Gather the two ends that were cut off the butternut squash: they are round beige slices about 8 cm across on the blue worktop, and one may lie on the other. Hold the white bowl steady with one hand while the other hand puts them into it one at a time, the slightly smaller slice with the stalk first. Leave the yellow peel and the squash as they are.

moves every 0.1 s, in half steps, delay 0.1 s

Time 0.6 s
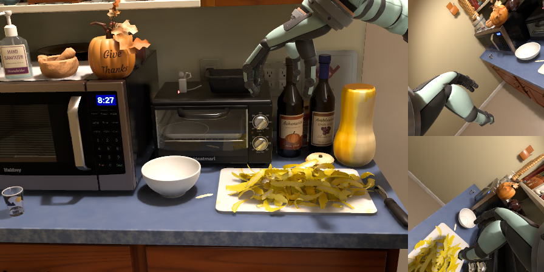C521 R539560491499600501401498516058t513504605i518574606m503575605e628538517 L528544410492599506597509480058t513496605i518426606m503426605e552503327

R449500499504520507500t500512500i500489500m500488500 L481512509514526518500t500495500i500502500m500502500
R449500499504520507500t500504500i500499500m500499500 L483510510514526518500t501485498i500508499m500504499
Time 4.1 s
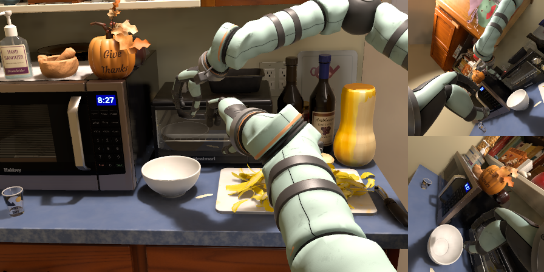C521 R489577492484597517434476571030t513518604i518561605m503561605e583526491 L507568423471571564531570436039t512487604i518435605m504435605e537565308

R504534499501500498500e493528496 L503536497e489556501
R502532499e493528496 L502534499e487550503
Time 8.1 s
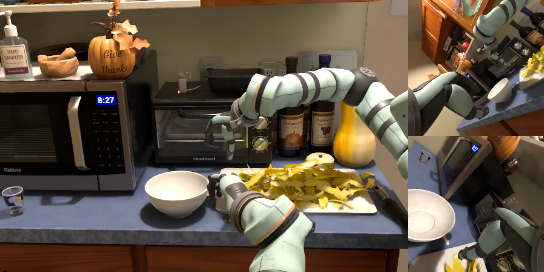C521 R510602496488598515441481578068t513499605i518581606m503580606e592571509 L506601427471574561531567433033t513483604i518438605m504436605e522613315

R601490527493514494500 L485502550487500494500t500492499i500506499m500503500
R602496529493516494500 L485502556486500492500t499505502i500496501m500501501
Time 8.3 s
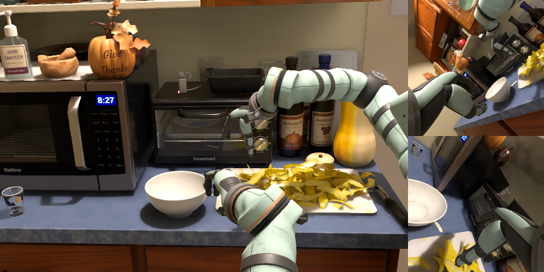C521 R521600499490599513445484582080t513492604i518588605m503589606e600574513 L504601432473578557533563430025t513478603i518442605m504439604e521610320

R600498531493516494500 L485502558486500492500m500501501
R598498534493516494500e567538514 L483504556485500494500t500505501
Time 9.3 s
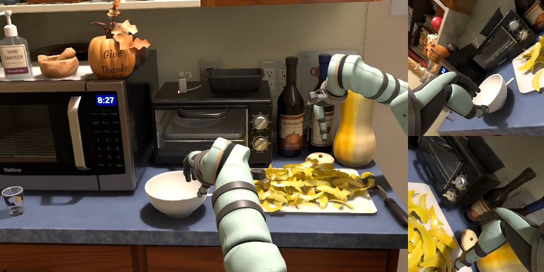C521 R572604525499600501478498597080t513489603i518589604m503590605e642593514 L494608462481590540538544419030t513482605i518439605m504439606e524597354

R537504526499512498500 L494504513
R520500511 L497500503
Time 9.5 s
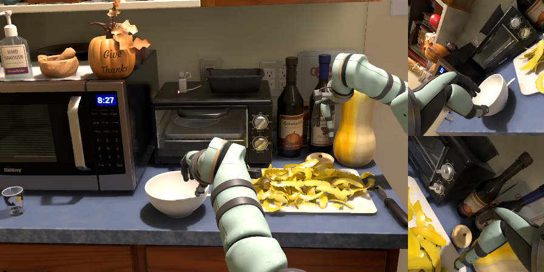C521 R577605529499600500484500599080t513489603i518589604m503590605e646596513 L493609465481590540538544419030t513482605i518439605m504439606e526597357

R506496500500502500500
L503496497500500500500
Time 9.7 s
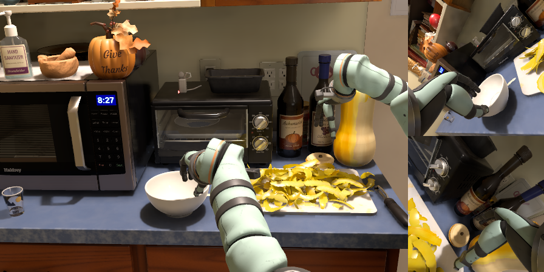C521 R578605530500600500485500599080t513489603i518589604m503590605e648596512 L492609465481590540538544419030t513482605i518439605m504439606e526597358

hold
hold
hold
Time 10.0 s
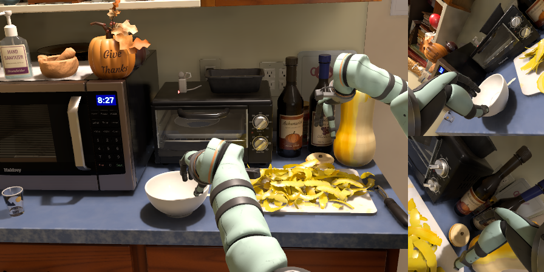C521 R578605530500600500486500599080t513489603i518589604m503590605e648596512 L493609465481590540538544419030t513482605i518439605m504439606e526597358

hold
R503494497
R503492495 L501496496
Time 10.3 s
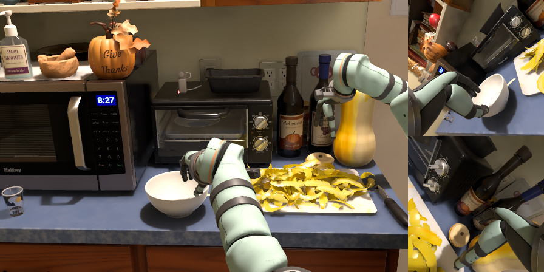C521 R578605530500600500486500599080t513489603i518589604m503590605e648596512 L493609465481590540538544419030t513482605i518439605m504439606e526597358

hold
hold
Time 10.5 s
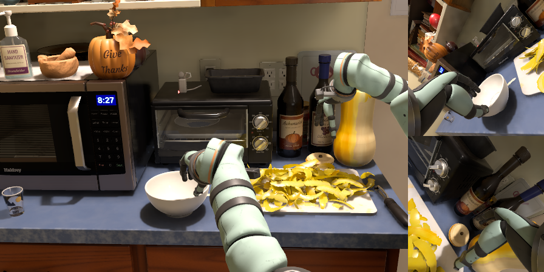C521 R578605530500600500485500599080t513489603i518589604m503590605e648596512 L492609465481590540538544419030t513482605i518439605m504439606e526597358

L503496497
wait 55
R502506507500504500500 L502506501t500497500i500504500m500503500
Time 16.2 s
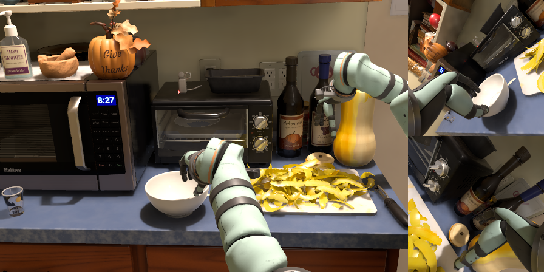C521 R578605530500600500485500599080t513489603i518589604m503590605e648596512 L492609465481590540538544419030t513482605i518439605m504439606e526597358

R504516518500508500500 L499520502t500493499m500503499
R504530532500514500500 L497532505t500497500i500502500m500502500
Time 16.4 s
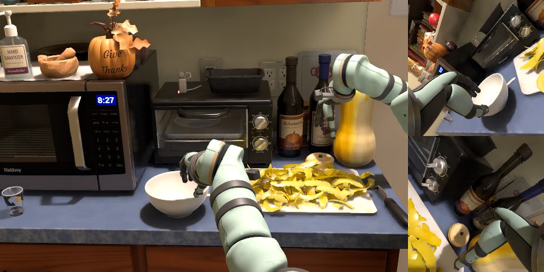C521 R579606531500600500488500599080t513489603i518589604m503590605e648596512 L492610465481590540538544419027t513481605i518441605m504441606e526598358

R504544540502518501500 L496538507t500495499i500503499m500502499
R503554536502516501500e498528501 L498536506t501489497i500507498m500504499
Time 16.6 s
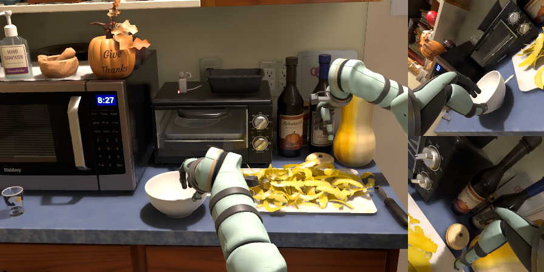C521 R579611536500600499494501600080t513489603i518589604m503590605e648598512 L491615466481590540538544419023t513478604i518442605m504442605e527600359

R504556526500512500500 L501528504t500501500i500500501m500501500
R505544514500506500500 L499520502i500498501
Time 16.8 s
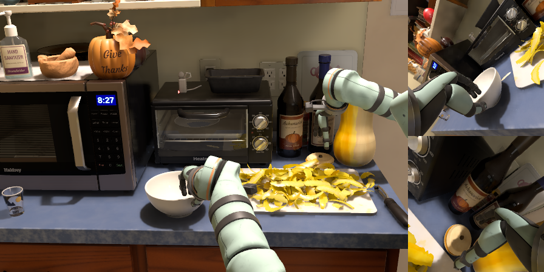C521 R579617540500600500500500600080t513489603i518589604m503590605e648602512 L491619467481590540538544419014t513472603i518446604m504444604e527602360

R503528505502502501500 L500512500
R502512501 L502504499
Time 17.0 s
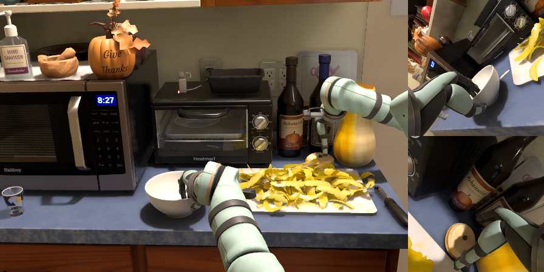C521 R579622541500600500501500600080t513489603i518589604m503590605e649605512 L491621468481590540538544419020t513476604i518444605m504444605e527604360

hold
hold
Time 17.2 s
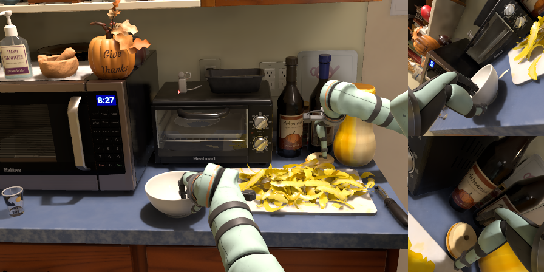C521 R579623542500600500501500600080t513489603i518589604m503590605e649607512 L491622468481590540538544419022t513478604i518443605m504443605e527605361

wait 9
R502506501 Lt500498500i500502500m500502500
R501518502 Lt500496500i500505500m500505500
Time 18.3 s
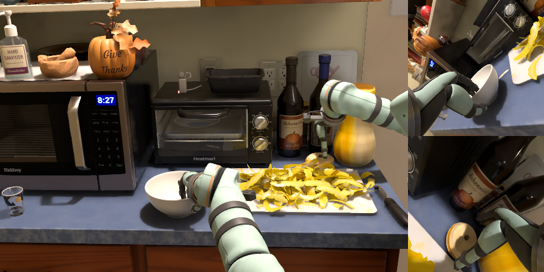C521 R579624542500600500501500600080t513489603i518589604m503590605e649607512 L491622468481590540538544419022t513478604i518443605m504443605e527605361

R501522502500500500500 Li500505500
R500522500e494522500 Lt500496500i500505500m500505500
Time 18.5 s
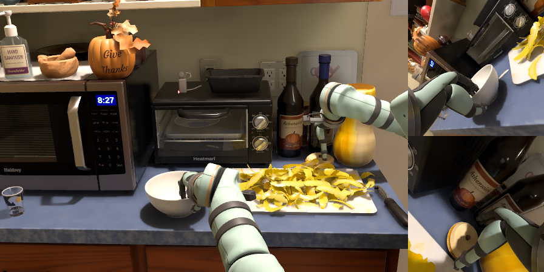C521 R579627542500600500501500600080t513489603i518589604m503590605e649610511 L491622468481590540538544419017t513476604i518446605m504446605e527605361

R501518498e494520500 Lt500497500i500506500m500505500
R503512497e498516499 Lt500497500i500506500m499500500
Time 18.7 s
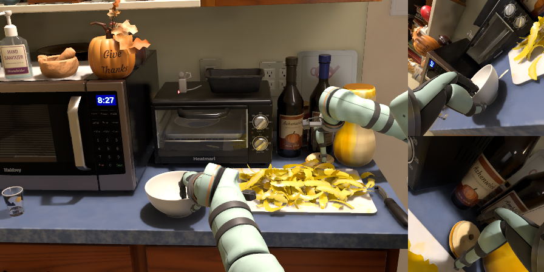C521 R579629542500600500501500600080t513489603i518589604m503590605e649611511 L491622468481590540538544419014t513474604i518448605m504448605e527605361

R503504497e500510500 Lt500497501i500500499m500499500
Re498504501 Lt500497500i500498499
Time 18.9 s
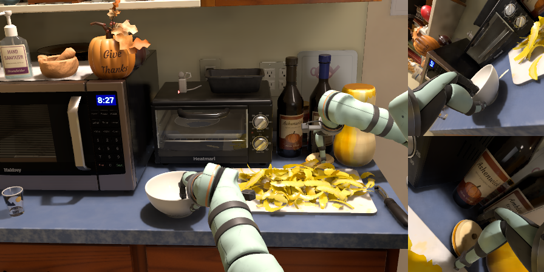C521 R579631542500600500501500600080t513489603i518589604m503590605e649613511 L491622468481590540538544419009t513472604i518451606m503449605e528604361

Lt500496500
Lt500495500i500499500
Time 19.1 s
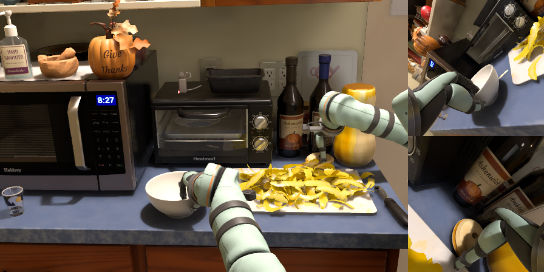C521 R579631542500600500501500600080t513489603i518589604m503590605e649613511 L491622468481590540538544419010t513471605i518450605m503448606e528604361

Lt500495500i500499501
Lt500498499i500501500m500502499
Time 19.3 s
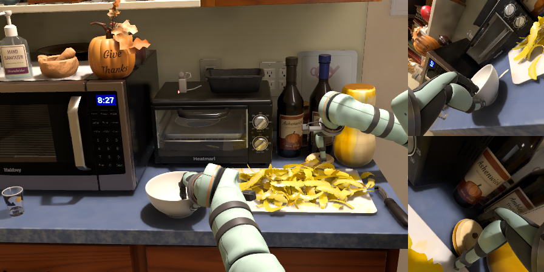C521 R579631542500600500501500600080t513489603i518589604m503590605e649613511 L491622468481590540538544419008t513469605i518449605m504448606e528604361

Lt500495498i500503499m500503499
Lt500494498i500505499m500505499
Rt500506501i500496501m500498500
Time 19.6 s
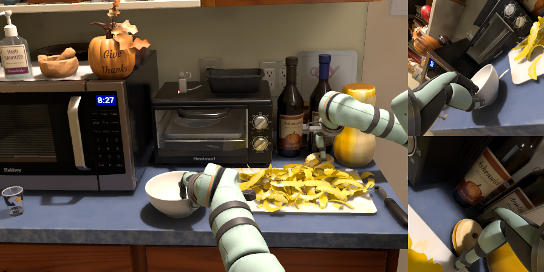C521 R579631542500600500501500600080t513489603i518589604m503590605e649613511 L491622468481590540538544419005t513466604i518449605m504448605e528604361

Rt500509501i500493501m500495500
Rt500509501
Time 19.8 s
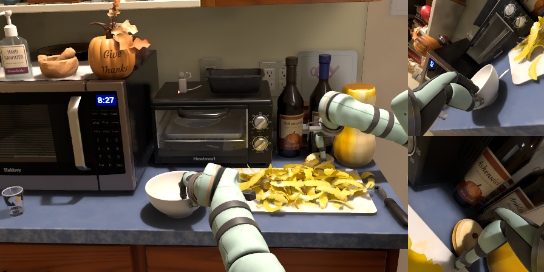C521 R579631542500600500501500600080t513492604i518586605m503589605e649613511 L491622468481590540538544419001t513464604i518450605m503450606e528604361

Rt500507501i500495500m500495500
Rt500501500i500501500m500495500
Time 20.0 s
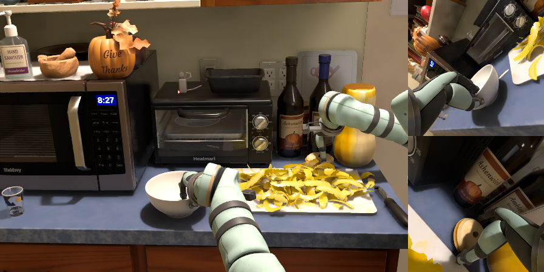C521 R579631542500600500501500600075t513496604i518583605m503586605e649613511 L491622468481590540538544419001t513464604i518451605m503450606e528604361

Rm500495500
Rm500495500
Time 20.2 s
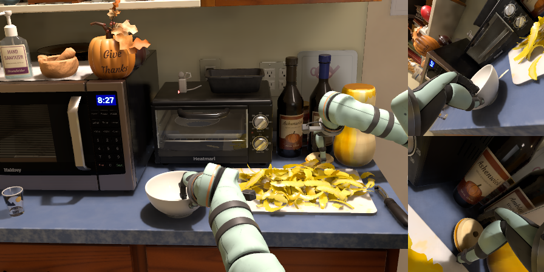C521 R579631542500600500501500600074t513497604i518584605m503583605e649613511 L491622468481590540538544419001t513464604i518451605m503450606e528604361

Rt500506501i500495501m500499500
Rt500509501i500494501
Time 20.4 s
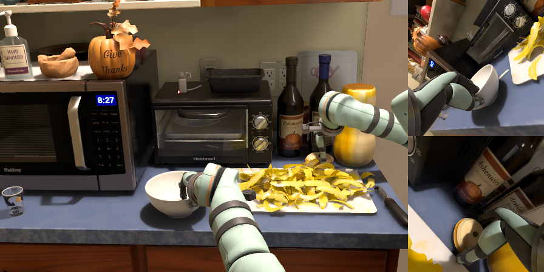C521 R579631542500600500501500600074t513496604i518584605m503581605e649613511 L491622468481590540538544419001t513464604i518451605m503450606e528604361

hold
Rm500499500
Rm500498500
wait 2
R503488497
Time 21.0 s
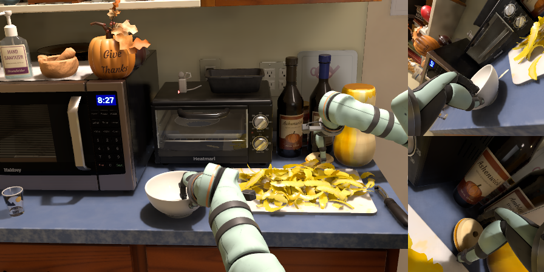C521 R579631542500600500501500600072t513498604i518582606m503582605e649613511 L491622468481590540538544419001t513464604i518451605m503450606e528604361

R501478496
R502466494i499495500m500497500
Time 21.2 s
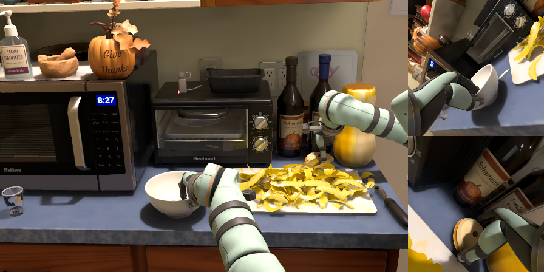C521 R579630542500600500501500600070t513499604i518582606m503582605e649611511 L491622468481590540538544419001t513464604i518451605m503450606e528604361

R502454492
R502454494
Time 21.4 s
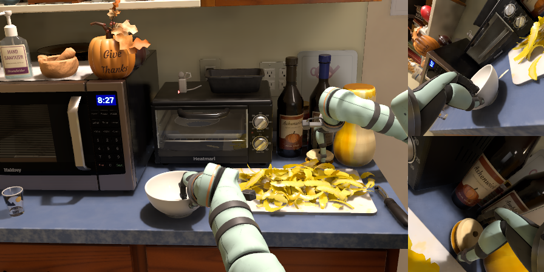C521 R579627542500600500501500600070t513499604i518582606m503582605e649609511 L491622468481590540538544419001t513464604i518451605m503450606e528604361

R501462496e490478506
R501476496e493492504
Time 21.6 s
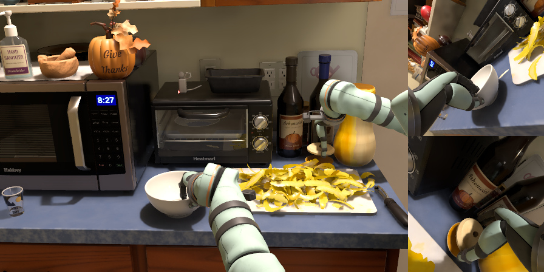C521 R579622542500600500501500600070t513499604i517581605m503582605e649605512 L491622468481590540538544419001t513464604i518451605m503450606e528604361

hold
hold
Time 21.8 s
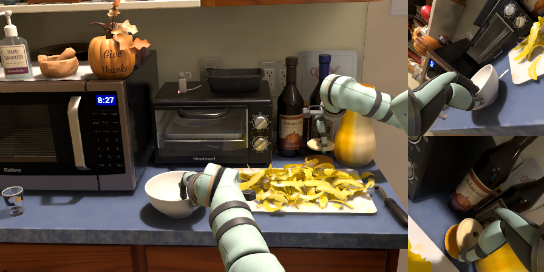C521 R579620541500600500501500600070t513499604i517581605m503582605e648604512 L491622468481590540538544419001t513464604i518451605m503450606e527604361

hold
R502484486500496500500
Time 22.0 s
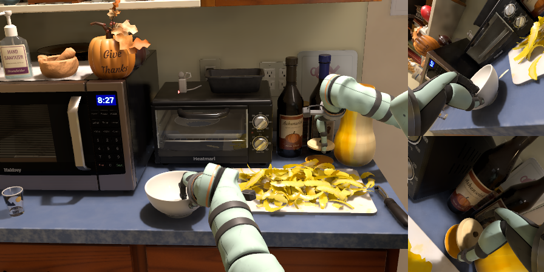C521 R579620541500600500501500600070t513499604i517581605m503582605e648604512 L491622468481590540538544419001t513464604i518451605m503450606e527604361

R501468471500490500500
R497452456500480500500
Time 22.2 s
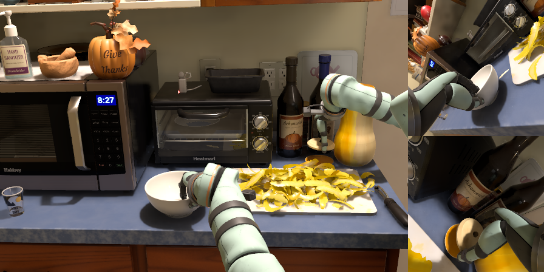C521 R579619540500600500500500600070t513499604i517581605m503582605e648603512 L491622468481590540538544419001t513464604i518451605m503450606e527604361

R489440441500474500500
R468444432501470498500
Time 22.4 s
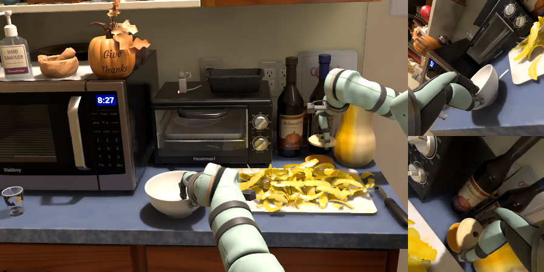C521 R578614536500600500493500600070t513499604i517581605m503582605e649600512 L491622468481590540538544419001t513464604i518451605m503450606e527604361

R448458430500466500500e456470517
R430474436498466499500t499507501i500496501e438482525
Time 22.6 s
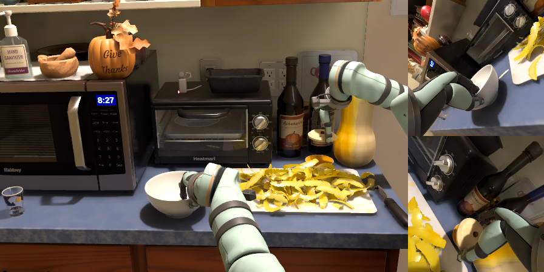C521 R575608529500600501482500598070t513499604i517581605m503582605e647595512 L491622468481590540538544419001t513464604i518451605m503450606e527604361

R418484441498468499500
R416490443500468500500
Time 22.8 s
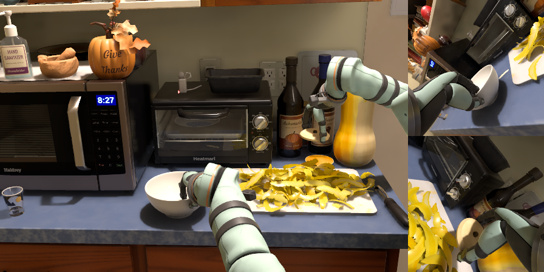C521 R567605522501600500469500595070t513499604i517581605m503582605e641593515 L491622468481590540538544419001t513464604i518451605m503450606e528604361

R416492443499468502500
R415490446499466502500 L503498497500500500500
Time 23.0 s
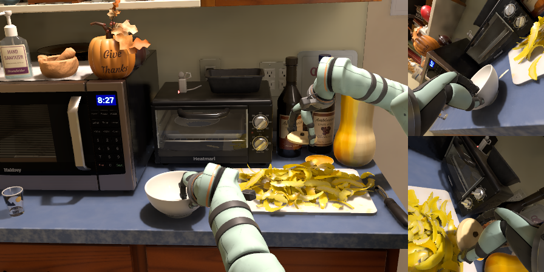C521 R558605515501600500457500590070t512499605i518581605m503582605e632590517 L491622468481590540538544419001t513464604i518451605m503450606e528604361

R416490451499466502500
R419494454499466502500 L503496497
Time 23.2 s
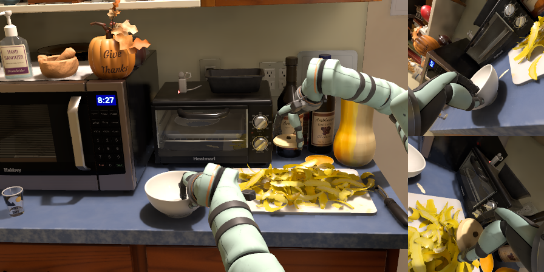C521 R548604510501600500446500584070t512499605i518581605m503582605e624588518 L491622468481590540538544419001t513464604i518451605m503450606e528604361

R420494458499464502500
R423494463499464502500 Lt501497499
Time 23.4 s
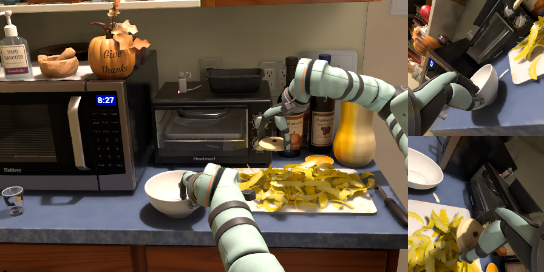C521 R539604505501600500436501577070t512499605i518581605m503582605e617585518 L491622468481590540538544419001t513464604i518451605m503450606e528604361

R426496466499466502500
R428496468499466504500
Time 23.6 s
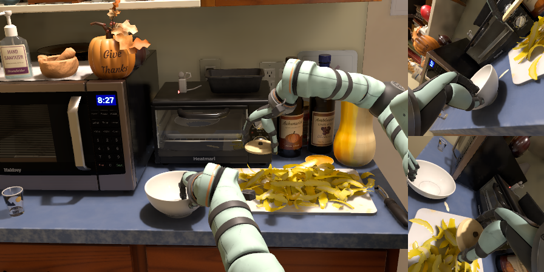C521 R530604501502600500426501567070t512499605i518581605m503582605e611581517 L491622468481590540538544419001t513464604i518451605m503450606e528604361

R431496473499464504500 Li499503499
R432498476501464502500
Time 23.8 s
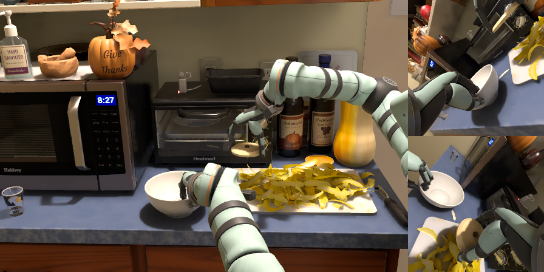C521 R522604497501600500418501557070t512499605i518581605m503582605e606578515 L491622468481590540538544419001t513464604i518451605m503450606e528604361

R430498475501466502500
R431498473499466502500
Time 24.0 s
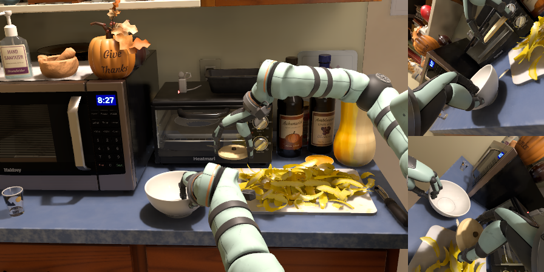C521 R514604494501600500411501545070t512499605i518581605m503582605e602576514 L491622468481590540538544419001t513464604i517451605m503450606e528604361

R431498473499466502500
R430496475501466502500
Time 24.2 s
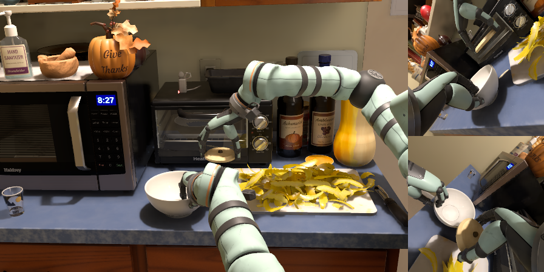C521 R506604491501600500406501533070t512499605i518581605m503582605e596573511 L491622468481590540538544419001t513464604i517451605m503450606e528604361

R432500476501466502500e443492474
R432512476499466504500
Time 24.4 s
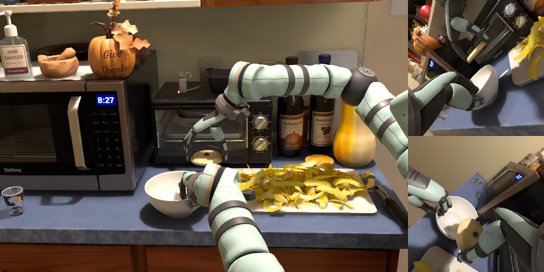C521 R498604489501600500402501520070t512499605i518581605m503582605e590570508 L491622468481590540538544419001t513464604i517451605m503450606e528604361

R436530477499466504500
R453556483499476502500
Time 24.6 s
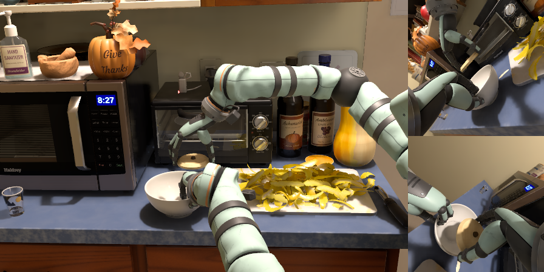C521 R490606486501600500400501507070t512499605i518581605m503582605e584570506 L491622468481590540538544419001t513464604i517451605m503450606e528604361

R475578491499488502500t501506501i500495501e473512491
R490576497e487506494
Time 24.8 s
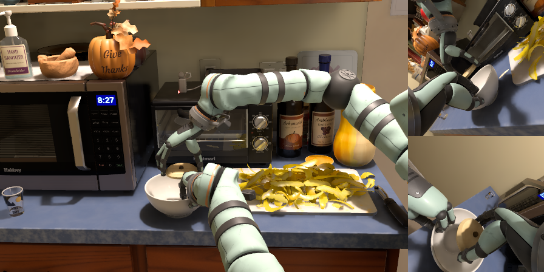C521 R484614484501600500400501496070t512499605i518581605m503582605e579572503 L491622468481590540538544419001t513464604i517451605m503450606e528604361

R500558500501498502500e489504495
R502538499
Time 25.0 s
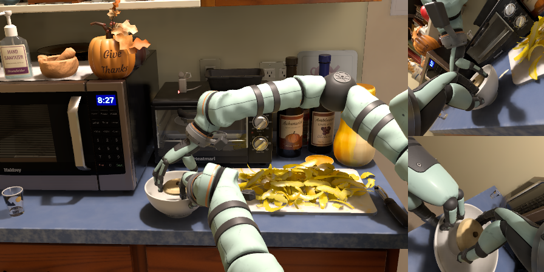C521 R483621484501600500400501495070t512499605i518581605m503581605e578572503 L491622468481590540538544419001t513464604i517451605m503450606e528604361

R503524497
R503510497
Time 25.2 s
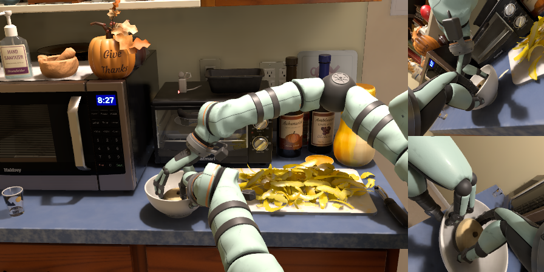C521 R483626484500600500400500494070t513499605i518581606m503581605e578572503 L491622468481590540538544419001t513464604i517451605m503450606e527604361

hold
hold
